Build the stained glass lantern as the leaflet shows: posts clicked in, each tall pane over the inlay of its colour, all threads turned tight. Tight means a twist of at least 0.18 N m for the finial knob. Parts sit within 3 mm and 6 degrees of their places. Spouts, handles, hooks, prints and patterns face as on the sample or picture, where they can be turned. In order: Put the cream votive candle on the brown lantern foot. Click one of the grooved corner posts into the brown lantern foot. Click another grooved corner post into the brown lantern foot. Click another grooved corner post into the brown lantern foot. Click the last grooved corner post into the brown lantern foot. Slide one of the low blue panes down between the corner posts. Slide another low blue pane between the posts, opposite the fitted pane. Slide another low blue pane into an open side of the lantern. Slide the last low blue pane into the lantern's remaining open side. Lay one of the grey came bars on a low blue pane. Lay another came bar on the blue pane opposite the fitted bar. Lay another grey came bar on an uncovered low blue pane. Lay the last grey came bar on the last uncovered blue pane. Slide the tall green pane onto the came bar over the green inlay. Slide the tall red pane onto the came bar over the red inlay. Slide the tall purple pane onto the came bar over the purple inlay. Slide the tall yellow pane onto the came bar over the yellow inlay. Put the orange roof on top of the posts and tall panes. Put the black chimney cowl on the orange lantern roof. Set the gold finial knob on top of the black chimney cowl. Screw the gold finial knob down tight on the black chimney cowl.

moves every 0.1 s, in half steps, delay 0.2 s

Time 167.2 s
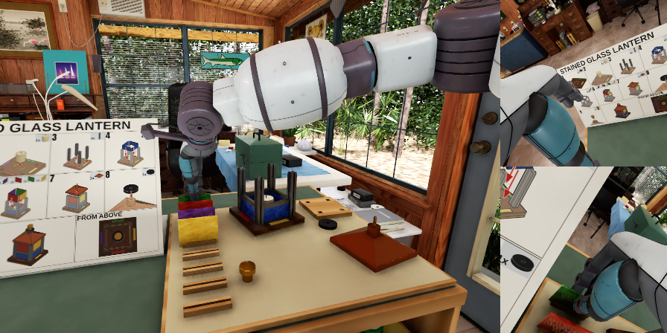C515 R465559405498600506478493597000t521546654i534566655m509567655e582481351 L409491314500600499557499418119t522514652i530370654m506370654e378490201

R500478500i498491497m499492496
R500456500500504500500
R502436499500516500500
R504426500500528500500e485468488
R509424500502534499500e479486495
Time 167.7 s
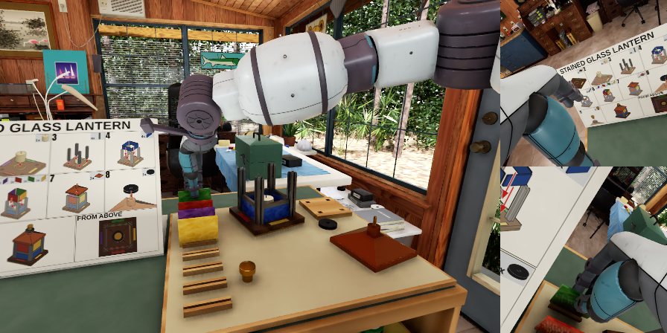C515 R465556405498600506478494597000t521548653i533566654m509567654e582479350 L409491315500600499557499418119t522514652i530370654m506370654e378490201

R513426500502538499500e479488495
R522430502499538498500e479478491
R529432503499538498500e482470487
R539438502501538497500
R550444501501538497500
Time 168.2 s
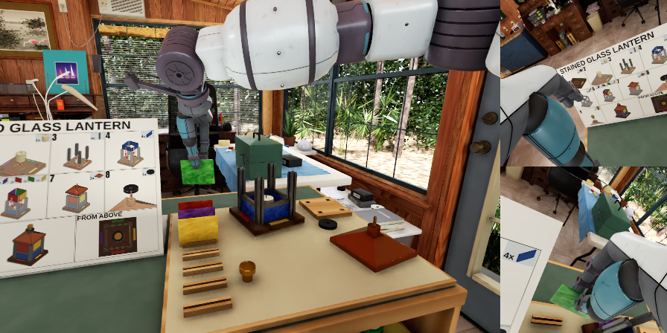C515 R468534405500600507510493599000t521548653i533565655m509567654e578473348 L409491315500600499557499418119t522514652i530370654m506370654e378490201

R560456503499538498500
R566470506499538498500
R571484506499538498500
R574492504499540498500
R575498506501540497500
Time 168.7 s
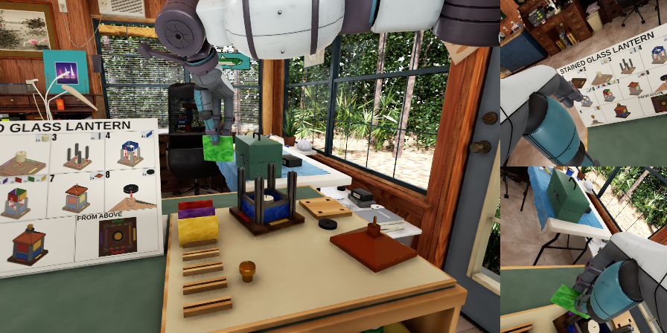C515 R482521406502600506544493590000t521548653i533565655m509567654e579466345 L409491314500600499557499418119t522514652i530370654m506370654e378490201

R575504506501538497500
R574504504499538498500
R574504504499538498500
R575506506499538498500
R570508504499536498500e522494495
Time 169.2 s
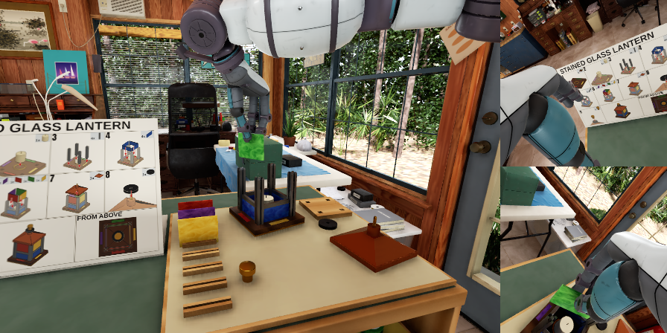C515 R502520406505600505572493569000t521548653i533565655m509567654e587465344 L409491314500600499557499418119t522514652i530370654m506370654e378490201

R556516504499528498500e518494495
R540522504499520498500
R522516502
hold
hold
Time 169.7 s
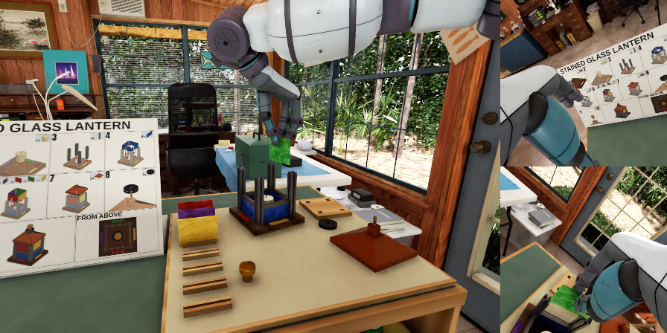C515 R519524407506600503589493546000t521548653i533565655m509567654e593465344 L409491314500600499557499418119t522514652i530370654m506370654e378490201

R499500498
hold
hold
R500502500503502501500
R499506498504504503500m499493497
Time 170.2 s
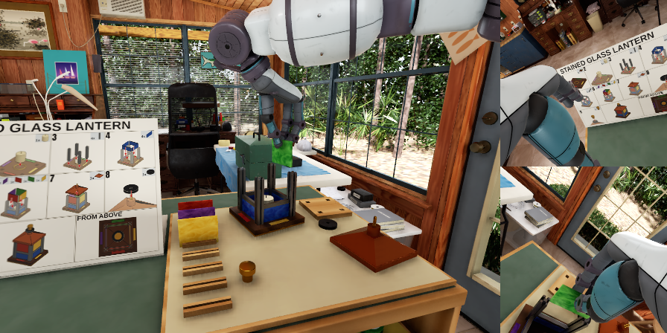C515 R519525407506600503589493545000t521548653i533565655m509567654e593465344 L409491314500600499557499418119t522514652i530370654m506370654e378490201

R499508498
R500508500
R503508501
R505510502
R503512501
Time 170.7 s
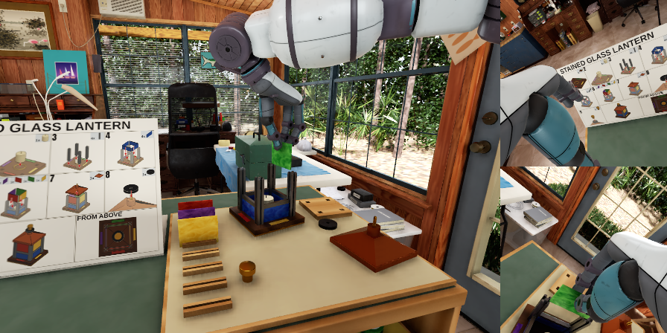C515 R519526407505600504590493543000t521548653i533565655m508567654e594466344 L409491314500600499557499418119t522514652i530370654m506370654e378490201

R500512500
hold
hold
hold
R500514500
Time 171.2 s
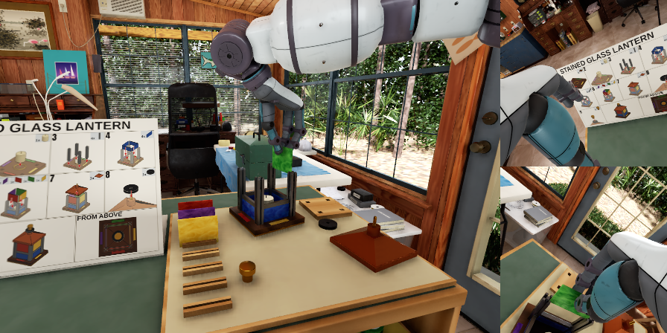C515 R520529407505600504590493543000t521548653i533565655m508567654e594467344 L409491314500600499557499418119t522514652i530370654m506370654e378490201

R500532500
R500544500
R500546500
R500540500
R500534500
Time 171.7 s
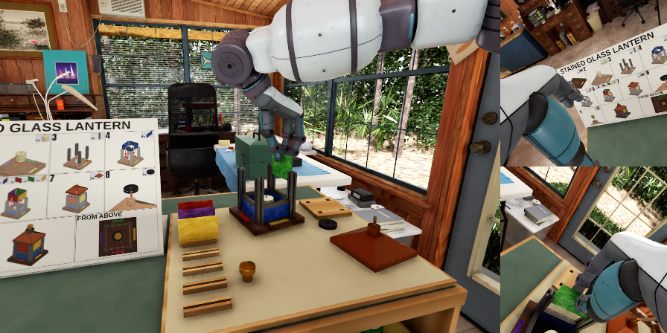C515 R520534407506600504590493543000t521548653i533565655m508567654e594469345 L409491314500600499557499418119t522514652i530370654m506370654e378490201

R500526500
R500520500t501512496i499494498m500495498
Rt500504499i500498499m500498499
Rt500499500i500501500m500501500
hold
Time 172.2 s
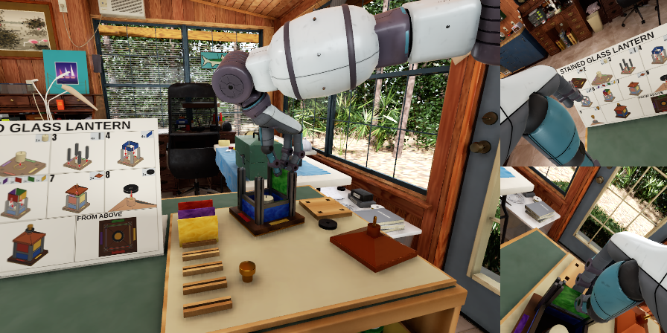C515 R520543407506600504590493543000t521548653i533565655m508567654e594472347 L409491314500600499557499418119t522514652i530370654m506370654e378490201

Rt500499500i499501500m500501500
Ri500501500m500501500
Rt500497500i500503500m500503500
Ri500503500
hold
Ri500504500m500502500
Rt501500500i500503500
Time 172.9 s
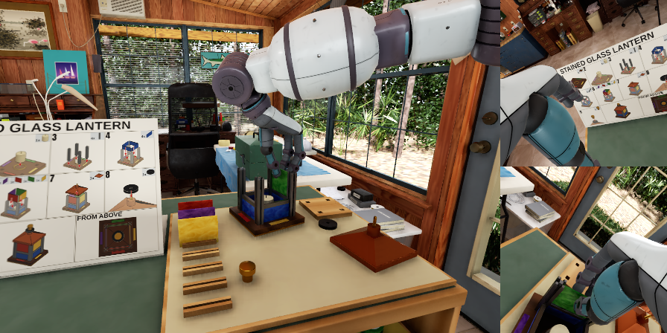C515 R520543407505600504590493543004t521544653i533568655m509570655e594472347 L409491314500600499557499418119t522514652i530370654m506370654e378490201

hold
hold
R500480500
R497458499t500498500i500502500m500502500e503488494
R489444497500488500500i500503500m500503500e504482491
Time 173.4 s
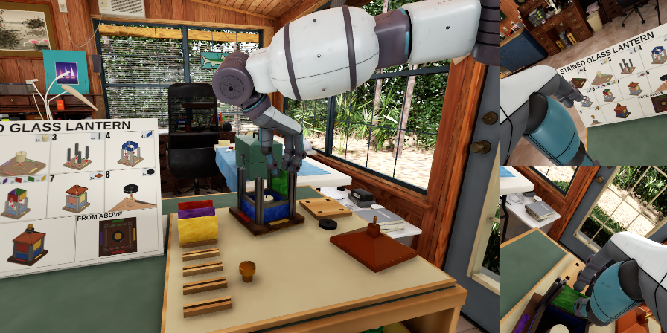C515 R520543407505600504590493543009t522543653i533573655m509572655e594472347 L409491314500600499557499418119t522514652i530370654m506370654e378490201

R478446493500476500500t500498500e506480490
R463458490500470500500
R452476487500468500500
R447492485500466500500
R444496484500464500500
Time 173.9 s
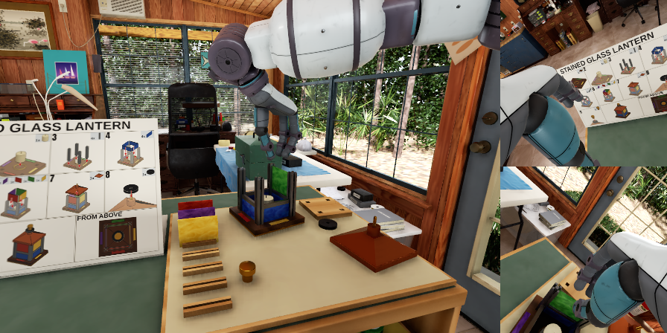C515 R515531406505600505583493556014t521541653i533575655m509575655e594467345 L409491314500600499557499418119t522514652i530370654m506370654e378490201

R444500484500464500500
R444504484500466500500
R444506484500466500500
R445508486501464502500e493506504
R447510485499464503500e494510505
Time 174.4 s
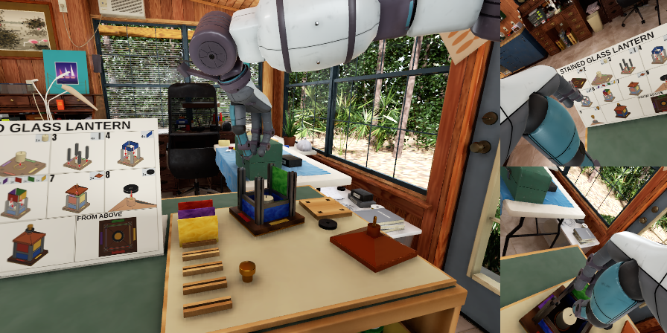C515 R500530402504600506560493580014t521541653i533576655m509575655e590465344 L409491314500600499557499418119t522514652i530370654m506370654e378490201

R447512485498466501500e494510505
R447514485500466500500
R447518485501464502500
R448520487501464502500
R451524487498466501500
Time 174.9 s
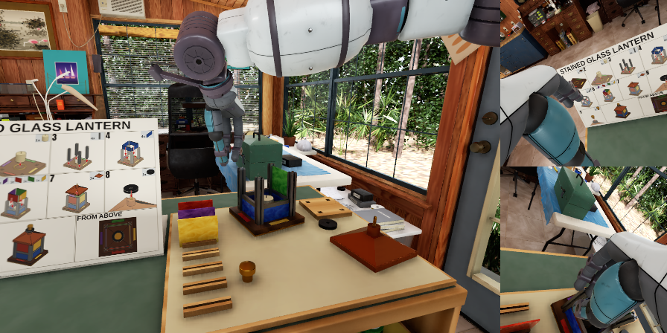C515 R485533398502600507531493595014t521541653i533576655m509575655e587466345 L409491314500600499557499418119t522514652i530370654m506370654e378490201

R453532488498466501500
R458538488501466502500
R468542490501466502500
R477546494499468503500
R487544498499476503500e515532512
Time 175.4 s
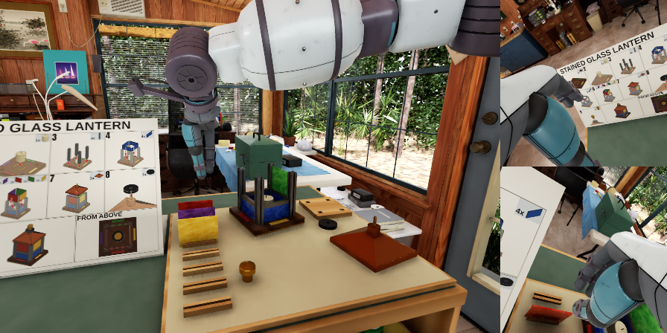C515 R471540395500600507498493600014t521541653i533576655m509575655e585470347 L409491314500600499557499418119t522514652i530370654m506370654e378490201

R495540498498482501500
R498524501
hold
R500500500501500502500
hold
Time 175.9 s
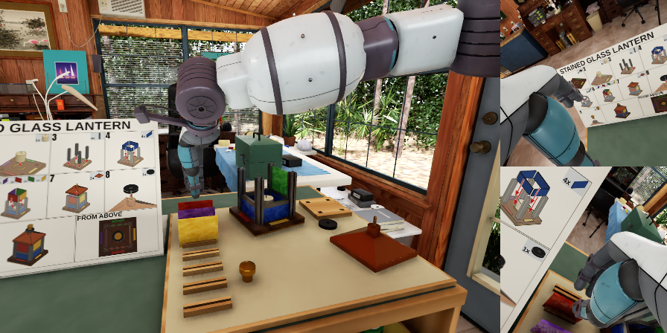C515 R468550394499600506478494597014t521541653i533576655m509575655e587476349 L409491315500600499557499418119t522514652i530370654m506370654e378490201

hold
hold
hold
R500512500
R502524499
R500530500
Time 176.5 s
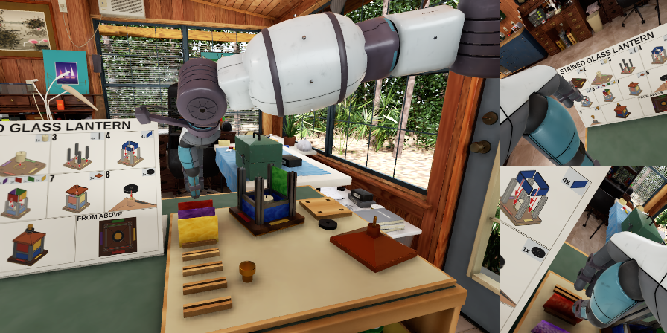C515 R467550394498600507478493597014t521541653i533576655m509575655e587476349 L409491315500600499557499418119t522514652i530370654m506370654e378490201

R501530502t500502500i500498500m500498500
R500526500t500505500i500495500m500495500
R500520500i500495500
R500510500t500505500i500494500m500495500
Rt500504500i500494500m500495500
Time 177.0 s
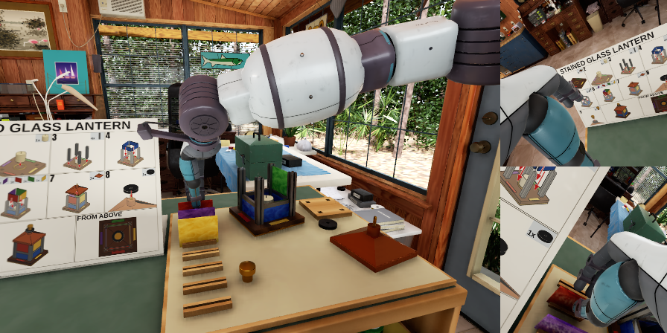C515 R468557394498600507478493597011t521542653i533574655m509574655e587478350 L409491315500600499557499418119t522514652i530370654m506370654e378490201

Rt500504500i500494500m500495500
Rt499500500i500497500m500498500
Rt500506497i499497498m500498498
Rt501513495i499495497m500495497
R500498500t502518494i498493497m500493496
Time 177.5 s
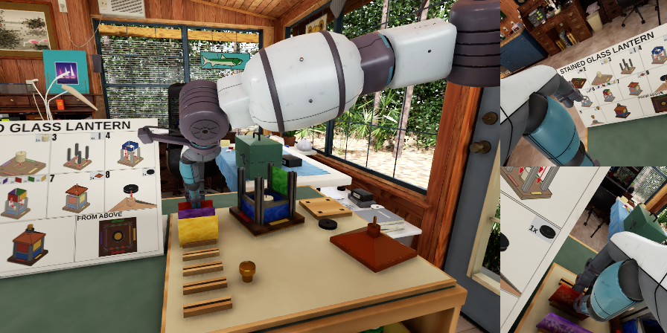C515 R468558394498600507478493597000t521546654i534567655m509567655e586479350 L409491314500600499557499418119t522514652i530370654m506370654e378490201

R500480500
R500462500500498500500m499493496
R502454499500486500500
R504456498500476500500i499492496e534496496
R507462501500468500500e542506498
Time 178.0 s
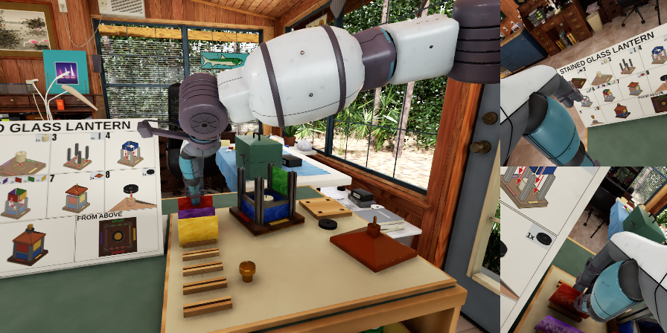C515 R468555394498600507477493597000t522549653i533567655m510567654e587477349 L409491315500600499557499418119t522514652i530370654m506370654e378490201

R508466503498464501500
R510468502498464501500
R512468501500464500500
R514468502500464500500
R517470502498466501500
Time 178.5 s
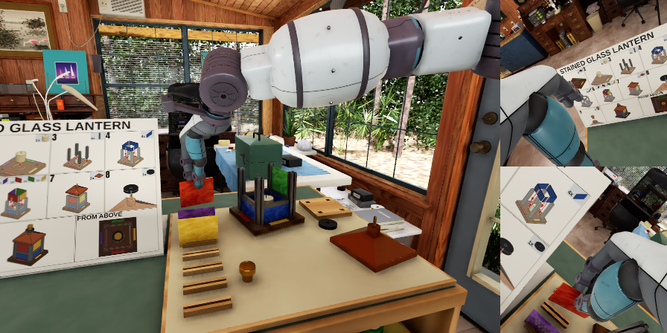C515 R469545394497600506450493587000t522549653i534567654m509568654e598477348 L409491315500600499557499418119t522514652i530370654m506370654e378490201

R520472503498466501500
R521472505499464503500
R522474504498464501500e536524499
R523476501498464501500
R524478503500464500500
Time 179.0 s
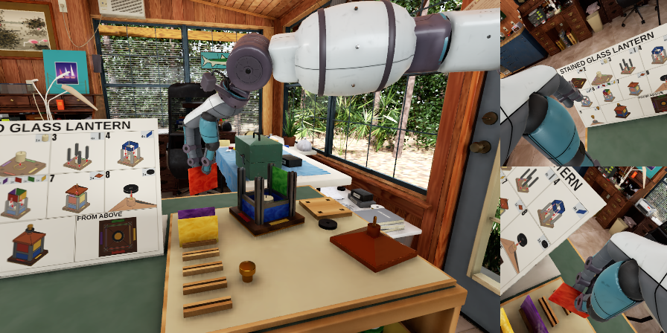C515 R474536394494600505424493565000t522549653i534567654m509568654e608480347 L409491314500600499557499418119t522514652i530370654m506370654e378490201

R524476503500464500500
R527478504498464501500
R527480504498464501500
R530482505499464498500
R529482503499464498500
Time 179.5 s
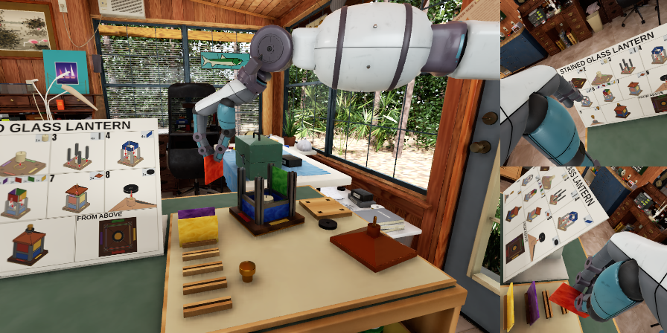C515 R480530395493600502407492536000t522549653i534567654m509568654e615485347 L409491314500600499557499418119t522514652i530370654m506370654e378490201

R527482504499464498500
R527482504498464501500
R529484503498464501500
R531486504499464498500e490518507
R531486504499464498500
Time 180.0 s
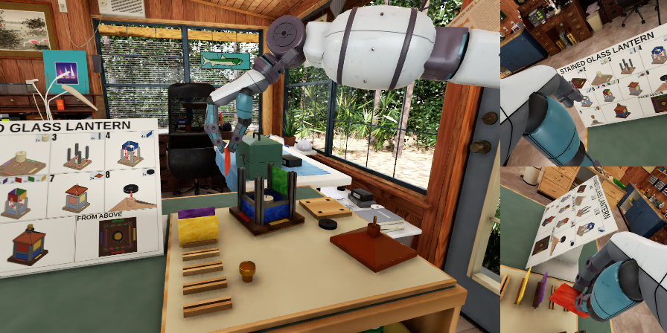C515 R488525395492600500400492503000t522549653i534567654m509568654e617490348 L409491314500600499557499418119t522514652i530370654m506370654e378490201

R530488505499466498500
R530494505499466498500
R529502503499468498500
R522512502499474498500
R512520501501480497500
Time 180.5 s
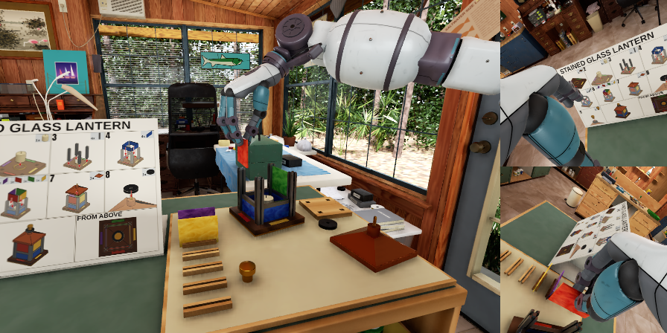C515 R497521396492600497405491470000t522549653i534567654m509568654e614494349 L409491314500600499557499418119t522514652i530370654m506370654e378490201

R504516500501488497500
hold
R500500500499500498500
hold
Rt503515494i498492497
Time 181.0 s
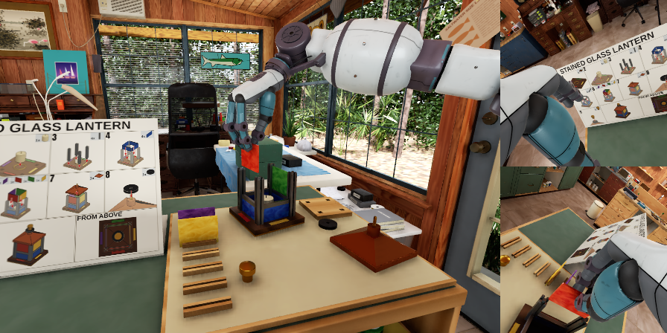C515 R500524397493600496411492455000t522549653i534567654m509568654e612495350 L409491315500600499557499418119t522514652i530370654m506370654e378490201

R503504501501500502500
R505506502
R504506500501500502500
R500508500
R496510500
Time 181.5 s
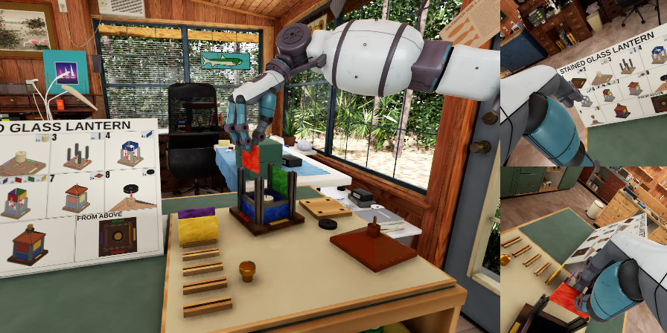C515 R500525397493600497411492455000t522549652i534567654m509568654e613496350 L409491314500600499557499418119t522514652i530370654m506370654e378490201

R496512500
R497512499
R502510499
R503506501
hold
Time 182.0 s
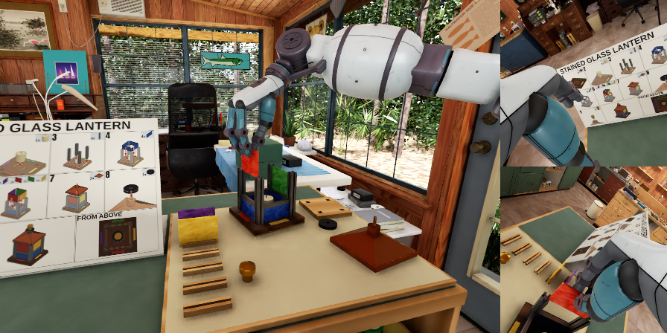C515 R500527397492600497411492455000t522549652i534567654m509568654e613497350 L409491314500600499557499418119t522514652i530370654m506370654e378490201

hold
hold
R500514500
R500530500
R500544500
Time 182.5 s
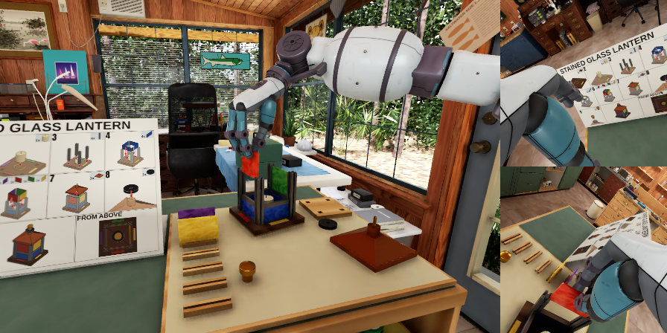C515 R500528397492600497411492455000t522549652i534567654m509568654e613497350 L409491314500600499557499418119t522514652i530370654m506370654e378490201

R500546500
R502542499
R500534500
R500526500
R500520500t502512496i498494498m499494497
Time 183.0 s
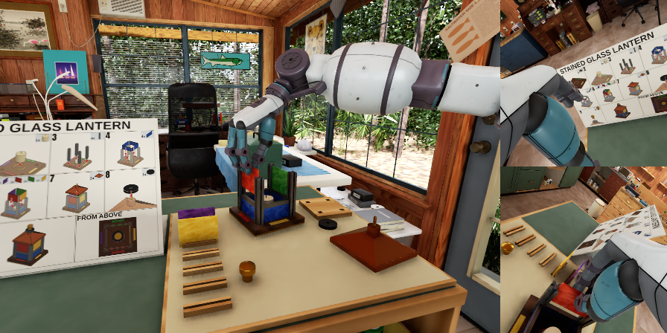C515 R500538397492600497411492455000t522549652i534567654m509568654e615501350 L409491314500600499557499418119t522514652i530370654m506370654e378490201

Rt501504499i499498499m500498499
Rt500499500i500501500m500501500
hold
Rt500499500i500501500m500501500
Ri500501500m500501500
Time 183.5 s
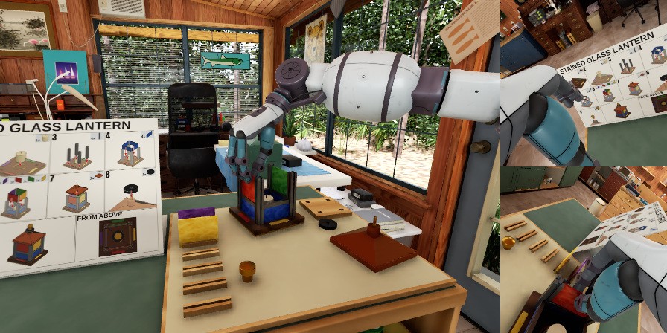C515 R500543397492600497411492455001t522548653i534568654m509569654e615502351 L409491314500600499557499418119t522514652i530370654m506370654e378490201

Rt500498500i500502500m500502500
hold
hold
Ri500502500m500501500
Rt500499500m500501500
Rt500498500m500501500
Rm500501500
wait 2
R500478500e498502501
R500458500500502500500t500497500i500503500m500503500e499492498
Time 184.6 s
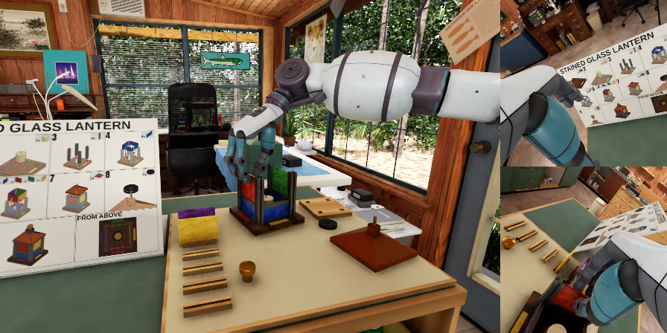C515 R500543397492600497411492455008t521544653i534572654m509572654e615502350 L409491314500600499557499418119t522514652i530370654m506370654e378490201

R494454497500510500500
R487464493500520500500
R481478490500530500500
R478494489500536500500
R477502487500536500500
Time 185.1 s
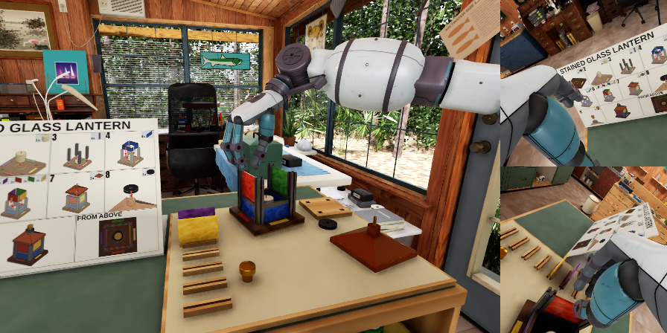C515 R498534396492600497408492462014t521541653i534575654m509575654e616499350 L409491314500600499557499418119t522514652i530370654m506370654e378490201

R476506488501536502500t500500501
R476506488501536502500
R477506487500536500500
R476506488500536500500
R475506486500536500500t500502500i500499500m500499500e503488496
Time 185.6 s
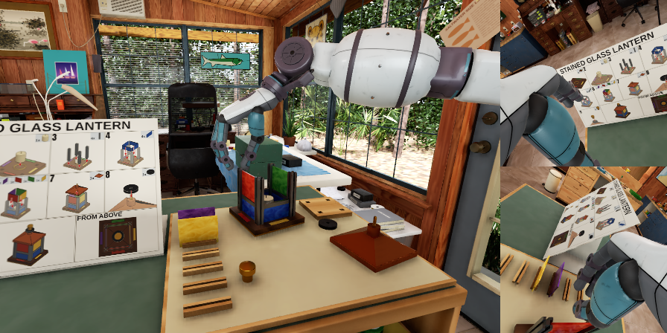C515 R492535393492600500400492495014t521540653i534575654m509576654e621495347 L409491314500600499557499418119t522514652i530370654m506370654e378490201

R475506486502536499500t500503499i499500500e500482496
R476506488503536501500t501508498i499497499m500497499e497476495
R476506488501536502500t500501500i500498500m500498500e491472496
R476506488500536500500t500501500i501500500m500499500e487474498
R476506488500536500500t500498500m500501500
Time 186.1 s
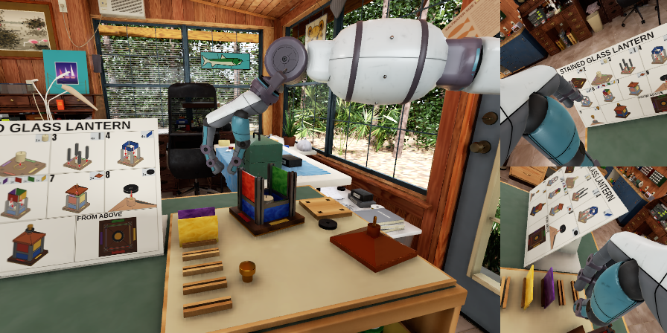C515 R485536390493600502405493529010t521544653i533574654m509574654e621490346 L409491314500600499557499418119t522514652i530370654m506370654e378490202

R476508488500536500500t500497500i500502500m500502500
R477510487500536500500t500496500
R477510487500536500500
R478514489502538499500
R477514490502538499500
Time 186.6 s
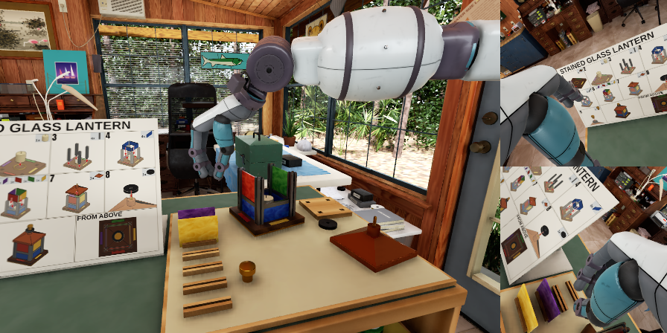C515 R479538387494600504420493560012t521542653i534575654m509575654e616482346 L409491314500600499557499418119t522514652i530370654m506370654e378490201

R479514491500536500500e458486506
R481518490500536500500
R483522493500536500500
R486520494502536499500
R488522495502536499500
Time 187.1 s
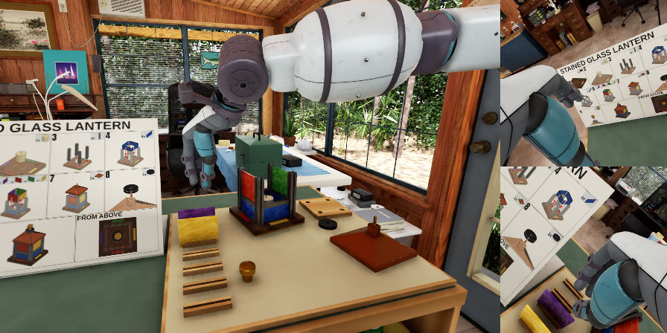C515 R473542384496600505445493583014t521541653i533575654m509575654e605477347 L409491314500600499557499418119t522514652i530370654m506370654e378490201

R490524494500532500500
R494524497500526500500
R497520499502520499500
R500512500
R500504500500504500500
